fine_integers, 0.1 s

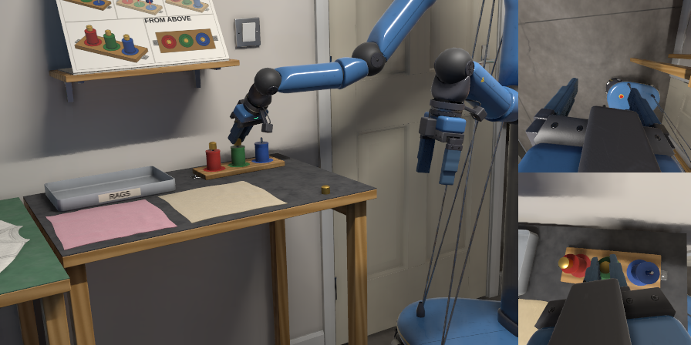R 708 -236 99, 33 -55 -77, -86 -52 0, 21. L 394 390 113, 17 0 -99, 0 -100 0, 94. Base. Camera 1011 1593 474, -19 -95 -25, -98 21 -5
70753,-23641,9861,23310,-13158,8467,2062,39434,38998,11306,-31292,-49,-2656,9400,0,0,0

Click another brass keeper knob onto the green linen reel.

70754,-23634,10024,23298,-13135,8481,4239,39388,39006,11298,-31294,-49,-2662,9400,2,-6,-2
